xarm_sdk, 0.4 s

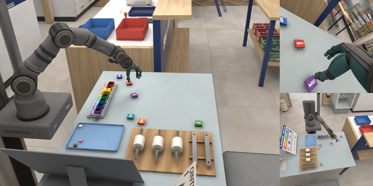R 464 375 932, -1 0 -100, 59 81 0, 53, tips 13 7 105, 18 72 105, 4 72 105. Base. Camera 749 -1008 1682, -15 84 -51, 99 15 -5
arm.set_servo_cartesian([463.9, 375.2, 932.2, -179.7, -0.3, 144.2])
arm.set_gripper_position(560)
arm.move_thumb(12.5, 6.6, 104.6)
arm.move_index(17.9, 72.2, 105.4)
arm.move_middle(3.5, 72.4, 105.1)
base.move(0.0, 0.0, 0.0)

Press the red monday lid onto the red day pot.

arm.set_servo_cartesian([434.6, 437.4, 925.4, -179.4, 0.0, 119.8])
arm.set_gripper_position(562)
arm.move_thumb(12.4, 6.7, 104.6)
arm.move_index(17.9, 72.0, 105.4)
arm.move_middle(3.0, 72.2, 105.8)
